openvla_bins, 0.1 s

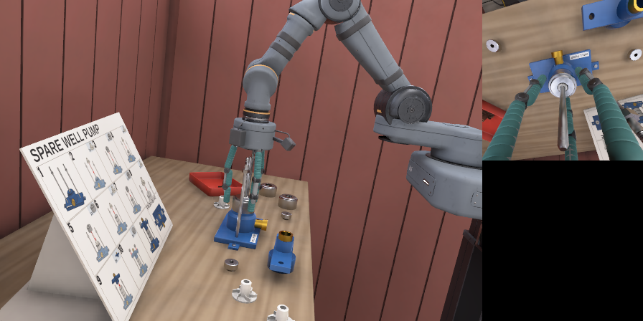R 8 98 1016, -13 97 22, 37 26 -89, 72. Base. Camera 410, 13 -96 -23

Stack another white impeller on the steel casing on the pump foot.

129 121 126 128 128 128 143 128 128 128
